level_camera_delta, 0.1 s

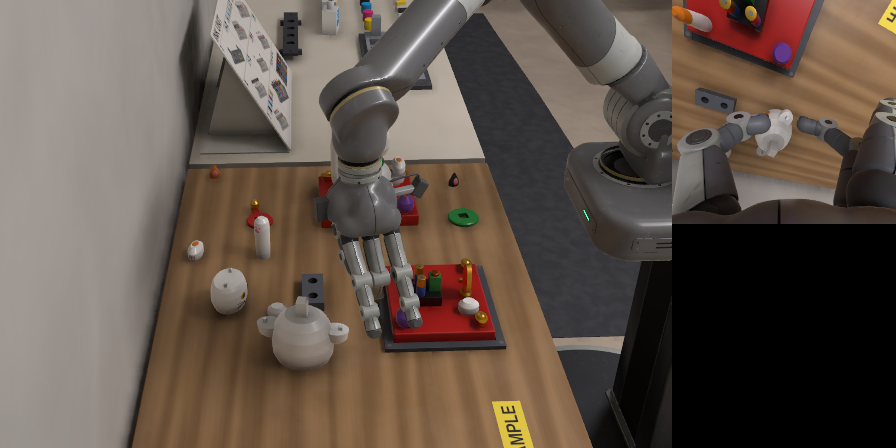R 36 778 1043, 3 100 -3, 34 -4 -94, 32, tips 0 -29 158, 30 122 160, 0 26 160, -30 124 157. Base. Camera 904, 0 54 84, 100 0 0

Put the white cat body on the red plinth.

R451491491499538501499t500500500i500504496m500499500r500500500
